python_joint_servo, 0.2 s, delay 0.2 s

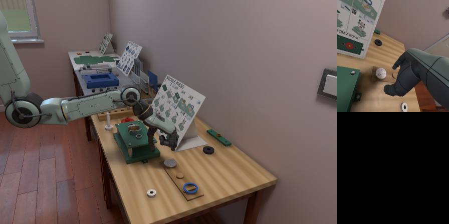R joints 21 4 96 -10 -65 16, 573 -201 872, 0 1 -100, 81 -59 -1, 41, tips 20 15 148, 19 98 150, 8 53 89, -13 48 80. Torso joints 765. Base. Camera 80 -871 1397, 56 72 -40, 80 -60 3
arm.servo_j([0.366, 0.073, 1.684, -0.166, -1.139, 0.287])
arm.gripper.move(0.041)
arm.move_thumb(0.020, 0.015, 0.148)
arm.move_index(0.019, 0.098, 0.150)
arm.move_middle(0.008, 0.053, 0.089)
arm.move_ring(-0.013, 0.048, 0.080)
torso.move(0.765)
base.move(0.000, 0.000, 0.000)

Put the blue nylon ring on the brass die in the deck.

arm.servo_j([0.516, 0.184, 1.476, -0.194, -1.041, 0.329])
arm.move_thumb(0.020, 0.014, 0.148)
